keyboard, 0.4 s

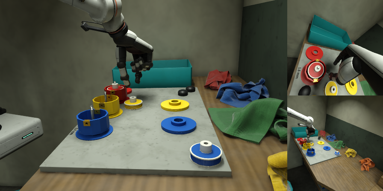R -52 201 827, 0 100 0, 59 0 81, 22, tips 22 36 177, 22 97 178, 9 62 106, -14 57 93, -30 55 85. Base. Camera 1095, -2 30 95, 100 5 0

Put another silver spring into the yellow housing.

> f35 w1
